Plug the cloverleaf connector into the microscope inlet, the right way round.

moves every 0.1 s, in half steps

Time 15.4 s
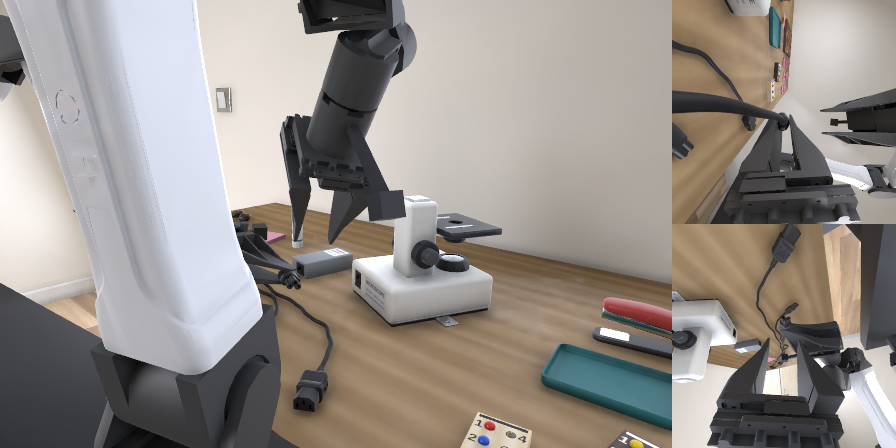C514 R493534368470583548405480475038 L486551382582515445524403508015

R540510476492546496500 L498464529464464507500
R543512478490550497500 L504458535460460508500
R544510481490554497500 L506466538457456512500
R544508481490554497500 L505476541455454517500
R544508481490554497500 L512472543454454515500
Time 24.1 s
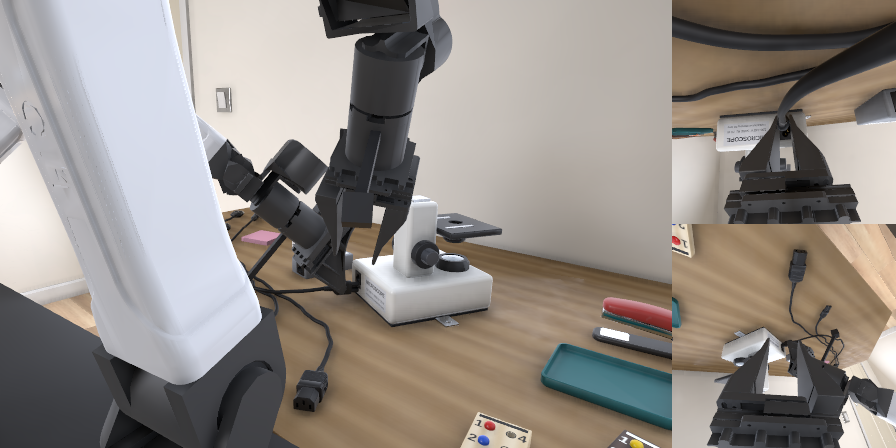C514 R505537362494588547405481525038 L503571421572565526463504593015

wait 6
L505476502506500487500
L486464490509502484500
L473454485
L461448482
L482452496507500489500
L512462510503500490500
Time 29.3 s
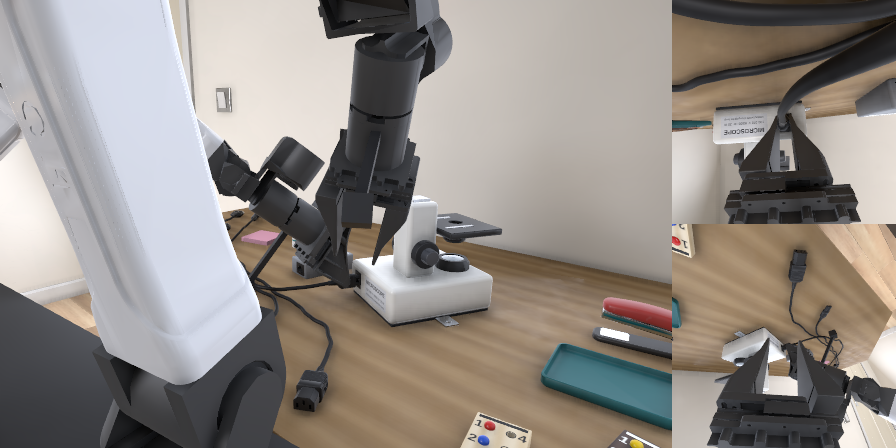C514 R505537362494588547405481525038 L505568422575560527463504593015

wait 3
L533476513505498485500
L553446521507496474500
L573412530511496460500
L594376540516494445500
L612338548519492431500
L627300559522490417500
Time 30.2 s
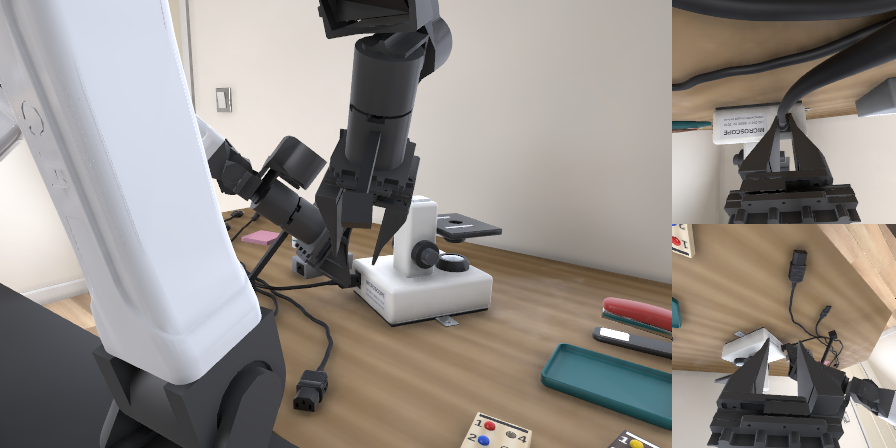C514 R505537362494588547405481525038 L505568422575560528463504593015

L640260565528490402500
L649220573532488390500
L656182580535486376500
L660150585537486365500
L660144585538486362500
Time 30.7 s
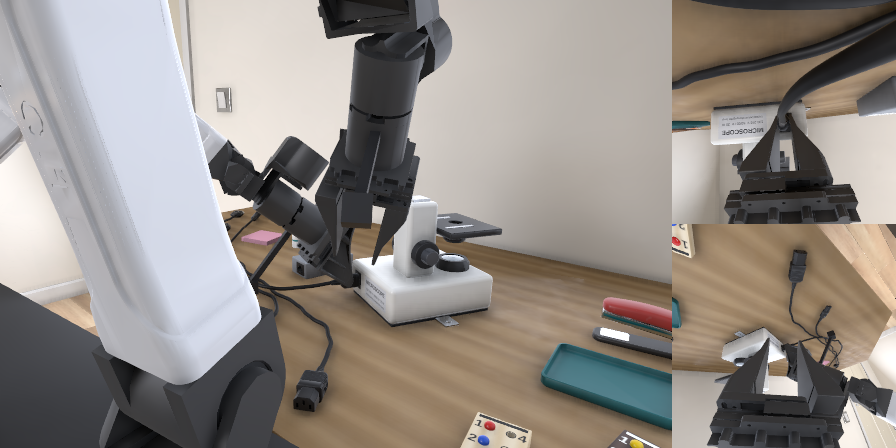C514 R505537362494588547405481525038 L507567423576559529462504592015

L656144585
hold
L650150581538486366500
L641174575535488376500
L631206566531490388500
L620244560528492402500
L609284551522494415500
L595320543518494429500
L581356534515496443500
L565392525512498457500
L546428515507498472500
L525460504503500486500
L502492495500502500500
L479520484496502512500
L459542477493504522500
L454546479492502524500
L457542482493502522500
L478520491496500512500
L498496501498500501500
L501492502499500498500
L503490501
L503492501499500498500
L502492499
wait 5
L502492499499500498521
hold
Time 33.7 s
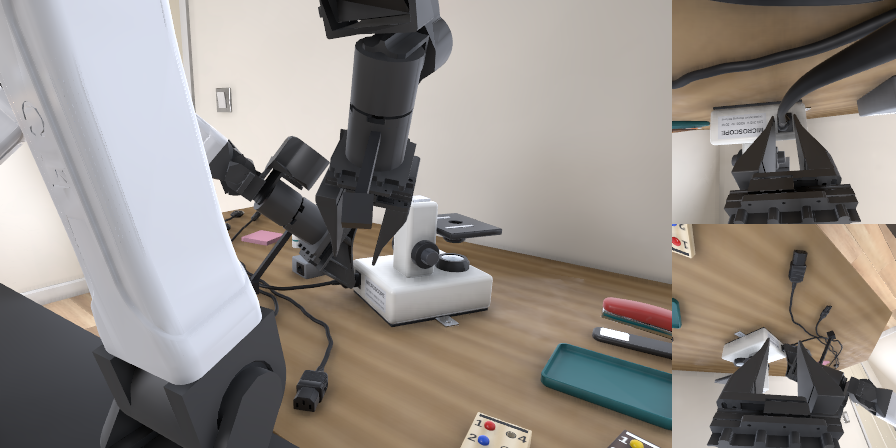C514 R505537362494588547405481525038 L506568422575560527463504593035

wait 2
L501490497
L494482489
L482470481500502500500
L473458480
L466444483501500502500
L463422482501498497500
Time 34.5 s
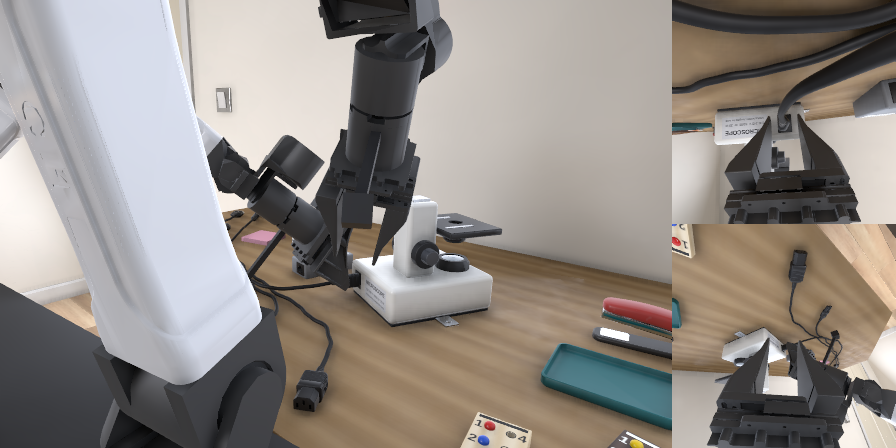C514 R505537361494588547405481525038 L503568421574562527463504593036

L458406479
L449396477
L439394474
L441402473
L446414475
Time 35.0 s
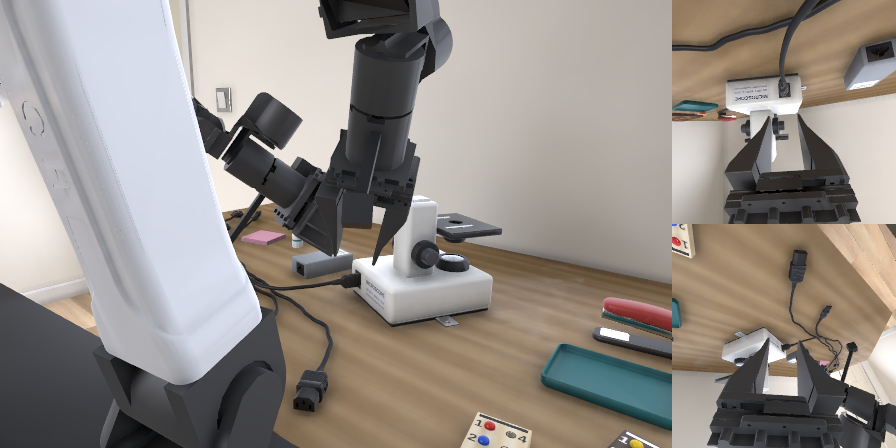C514 R505537361494588547405481525038 L497551418576558527464504593036

L456440480
hold
hold
hold
hold
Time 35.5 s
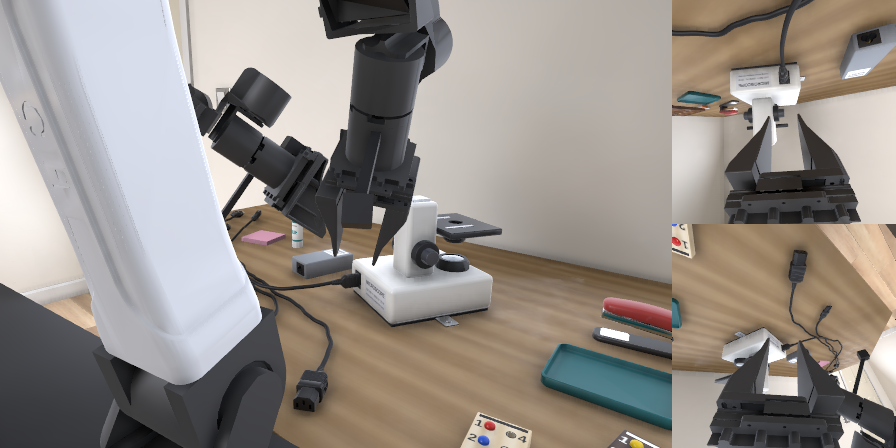C514 R505537361494588547405481525038 L494545416576559527463504593036

hold
hold
L487496494499498503500
hold
hold
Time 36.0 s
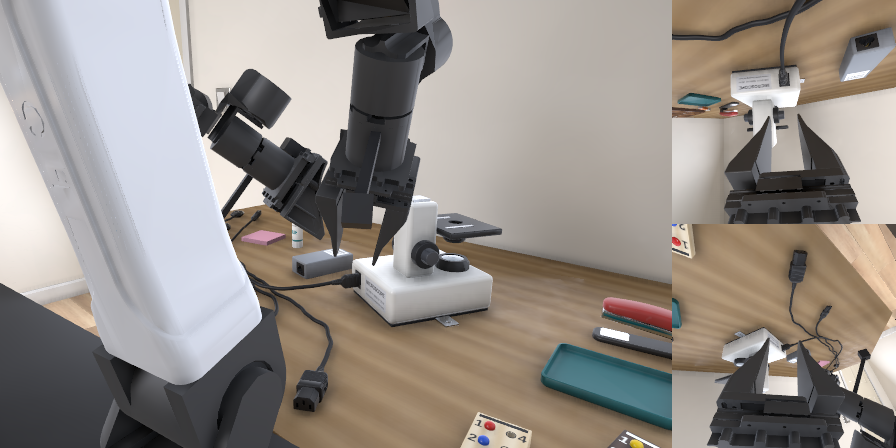C514 R505537361494588547405481525038 L493546416576559527463504593036

hold
hold
hold
hold
hold
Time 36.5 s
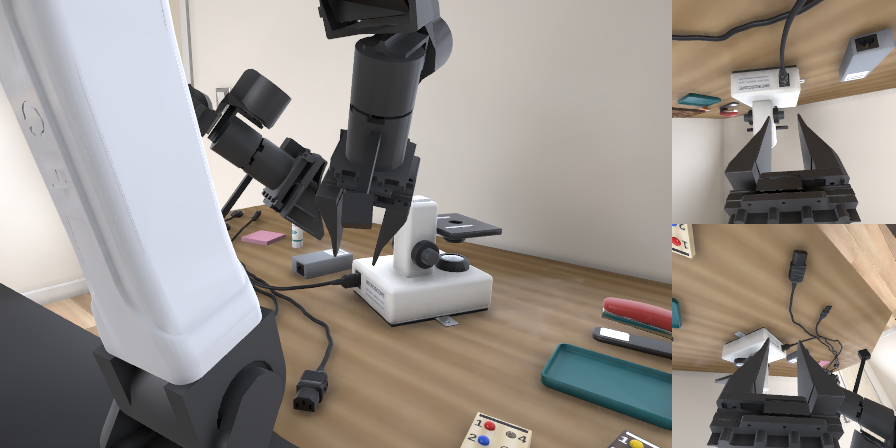C514 R505537361494588547405481525038 L493546416576559527463504593036

done
